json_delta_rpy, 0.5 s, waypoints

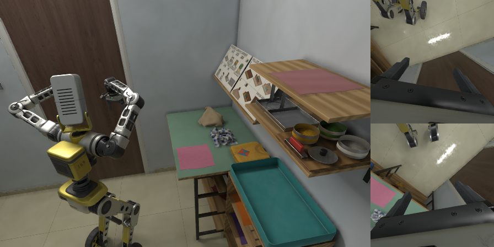R 401 40 1132, 0 0 -100, 0 100 0, 110. L 290 387 1105, 0 0 -100, 0 100 0, 110. Base. Camera -600 -973 1826, 76 37 -53, 41 -91 -5

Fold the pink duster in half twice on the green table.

{"right": {"position": {"x": 1.4, "y": -1.2, "z": -0.6}, "rotation": {"roll": 0.0, "pitch": 0.1, "yaw": 0.0}}, "left": {"position": {"x": 0.9, "y": -0.6, "z": -0.2}, "rotation": {"roll": 0.0, "pitch": 0.1, "yaw": 0.0}}, "base": {"forward": 102.8, "left": -13.4, "turn_left": -15.6}}
